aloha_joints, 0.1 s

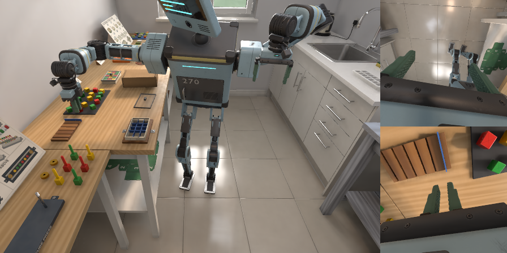R joints -6 94 36 96 -86 93 -93, 415 -569 93, -1 0 -100, -98 -18 1, 16. L joints 30 129 26 122 -43 90 -140, 332 320 299, 0 0 -100, 0 -100 0, 110. Torso joints 396. Base. Camera 1206 154 675, -78 -15 -60, -19 98 1
[0.521, 2.247, 0.461, 2.125, -0.749, 1.566, -2.438, 1.00, -0.103, 1.647, 0.626, 1.669, -1.506, 1.616, -1.615, 0.15, 0.396, 0.000, 0.000, 0.000]

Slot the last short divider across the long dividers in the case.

[0.521, 2.247, 0.461, 2.124, -0.749, 1.566, -2.438, 1.00, -0.112, 1.637, 0.599, 1.546, -1.529, 1.588, -1.744, 0.15, 0.396, 0.000, 0.000, 0.000]
